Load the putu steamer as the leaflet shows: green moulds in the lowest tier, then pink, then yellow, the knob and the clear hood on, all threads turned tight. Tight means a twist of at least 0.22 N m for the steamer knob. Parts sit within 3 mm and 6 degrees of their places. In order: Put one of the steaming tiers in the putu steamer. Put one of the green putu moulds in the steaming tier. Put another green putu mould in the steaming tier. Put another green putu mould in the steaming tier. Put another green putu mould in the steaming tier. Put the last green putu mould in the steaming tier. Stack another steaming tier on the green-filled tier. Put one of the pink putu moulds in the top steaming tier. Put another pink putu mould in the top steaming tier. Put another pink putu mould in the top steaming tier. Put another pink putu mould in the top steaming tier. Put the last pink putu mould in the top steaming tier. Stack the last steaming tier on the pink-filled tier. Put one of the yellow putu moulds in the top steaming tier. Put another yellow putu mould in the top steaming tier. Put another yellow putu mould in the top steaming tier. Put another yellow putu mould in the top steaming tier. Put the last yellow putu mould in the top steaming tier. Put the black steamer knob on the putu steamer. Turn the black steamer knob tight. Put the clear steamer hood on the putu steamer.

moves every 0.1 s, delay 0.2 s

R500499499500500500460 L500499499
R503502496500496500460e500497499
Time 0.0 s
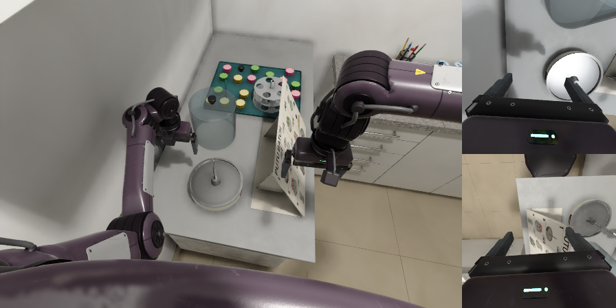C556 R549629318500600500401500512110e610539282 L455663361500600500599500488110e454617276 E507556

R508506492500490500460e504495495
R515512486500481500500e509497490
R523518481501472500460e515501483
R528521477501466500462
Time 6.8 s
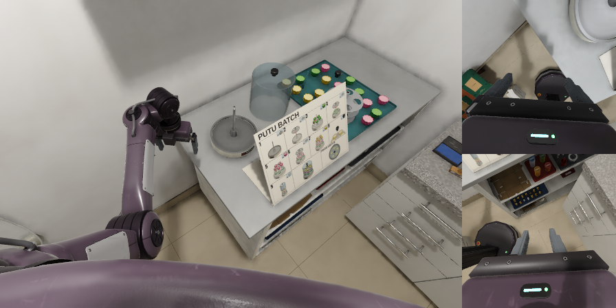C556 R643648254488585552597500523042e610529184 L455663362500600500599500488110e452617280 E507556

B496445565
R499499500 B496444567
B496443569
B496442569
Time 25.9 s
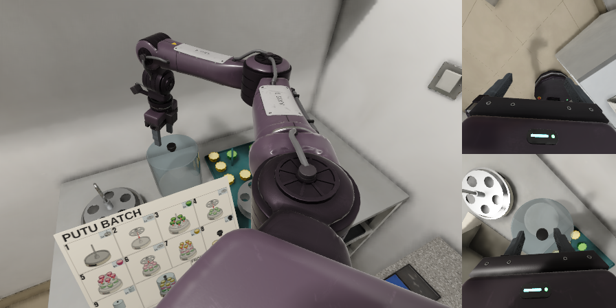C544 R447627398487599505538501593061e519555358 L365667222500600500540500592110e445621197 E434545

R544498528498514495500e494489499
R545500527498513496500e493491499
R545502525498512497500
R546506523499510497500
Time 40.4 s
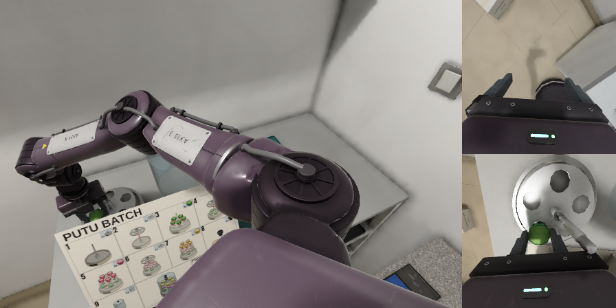C544 R396664343500600500581500558045e464562331 L360670220490599504540500592110e445622190 E434545

R502510499500498500511
R502505500
R502501499
hold
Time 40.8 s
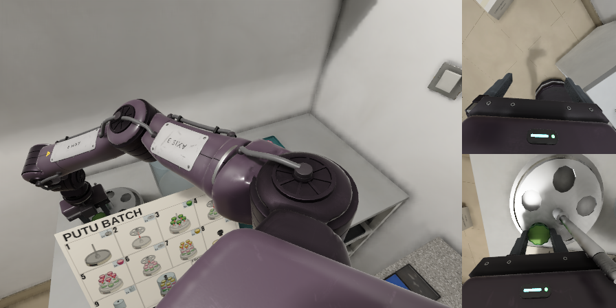C544 R396669343500600500580500560045e463565330 L360670220490599504540500592110e446622190 E434545

hold
hold
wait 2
R502489499500500500504
R504477500
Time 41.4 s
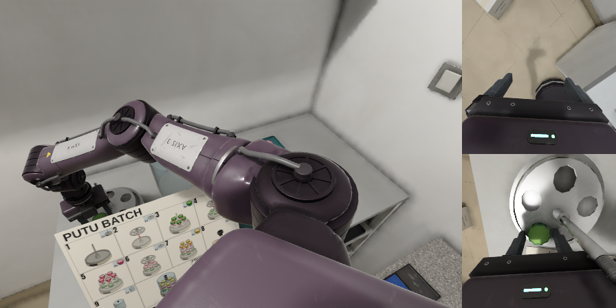C544 R396669343500600500580500560056e463566329 L360670220490599504540500592110e446622190 E434545

R510465504
R518458507
R527459512502501501500
R535464515503501503500
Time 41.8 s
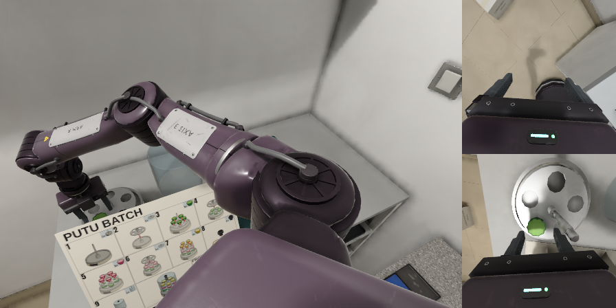C544 R399658344500600500580500560060e467560334 L360670220491599504540500592110e446622190 E434545

R540470519505502504500e545479529
R542475521506503504500e544484523
R543480521507505504500e548491520
R544483522507506504500e549495516
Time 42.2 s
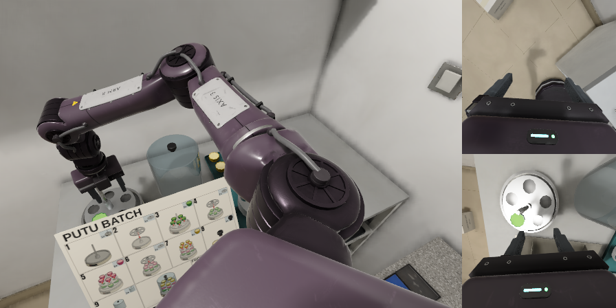C544 R414643352495600507581500558060e485549348 L360670220490599504540500592110e445622189 E434545

R545486522508507505500e550498512
R546490523509509505500
R548493523509510504500
R548494523509510504500
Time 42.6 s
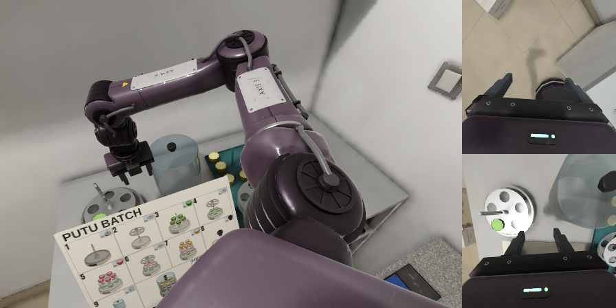C544 R433636362488597520587500550060e509545356 L360670220491599504540500592110e445622190 E434545

R547496524510510504500
R548498523511511504500
R549499522511511503500
R549500522510512502500
